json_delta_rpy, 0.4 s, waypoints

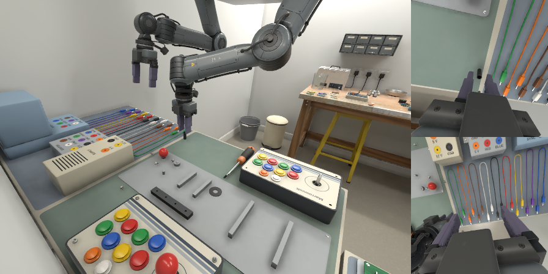R 275 -290 223, 17 0 -99, 0 -100 0, 94. L 222 -118 47, 0 0 -100, 0 -100 0, 28. Base. Camera 750 375 400, -71 -51 -48, -60 80 4

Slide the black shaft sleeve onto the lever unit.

{"right": {"position": {"x": -0.1, "y": 0.0, "z": -0.2}}, "left": {"position": {"x": -0.2, "y": 0.2, "z": -16.9}, "rotation": {"roll": -0.1, "pitch": 0.0, "yaw": 0.0}}, "base": {"forward": 0.0, "left": 0.1, "turn_left": 0.0}}
